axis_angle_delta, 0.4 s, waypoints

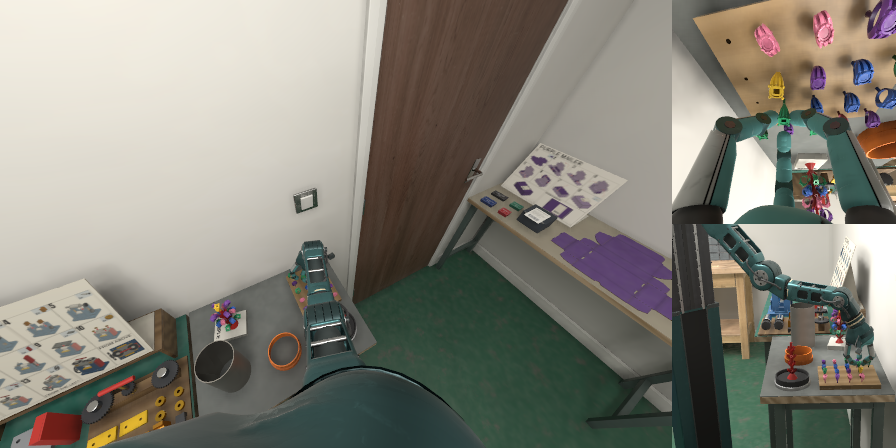R 507 318 60, -22 26 -94, -97 -18 17, 18, tips 0 -16 152, 14 8 153, -18 10 152. Base. Head 20 47. Camera 105 27 880, 64 23 -73, 34 -94 0

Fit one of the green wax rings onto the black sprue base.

position: -0.3 -0.2 2.5; rotation: 0.35 0.45 -0.82 3.1; gripper: 0.4; thumb: 0.0 0.3 -0.1; index: -0.3 -0.2 -0.2; middle: 0.0 0.0 0.0
base: 0.0 0.0 0.0
head: 0.1 0.1
